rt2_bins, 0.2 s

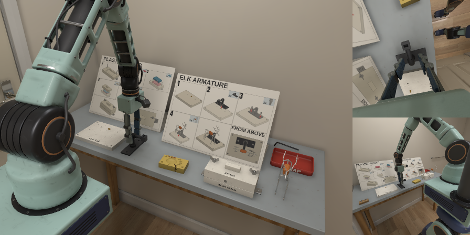R 492 151 62, -1 0 -100, -100 -9 1, 46. Camera -206 -438 636, 77 43 -48, 50 -87 2

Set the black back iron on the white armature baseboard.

0 128 128 128 128 128 128 244
